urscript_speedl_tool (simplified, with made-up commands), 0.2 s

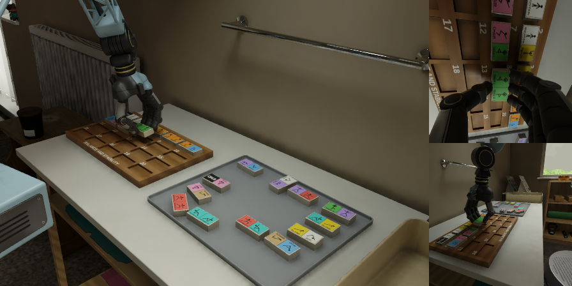R -224 536 1216, 18 98 6, 72 -17 68, 31, tips 0 -28 175, 30 26 178, 0 26 178, -30 26 178. Camera 1365, 1 44 90, 100 -1 0

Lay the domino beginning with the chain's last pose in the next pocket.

speedl(in_tool([0.002, -0.004, 0.025, 0.00, 0.00, 0.00]), a=5)
rq_move(228)
set_thumb([0.000, 0.000, 0.000])
set_index([0.000, 0.000, 0.000])
set_middle([0.000, 0.000, 0.000])
set_ring([0.000, 0.000, 0.000])
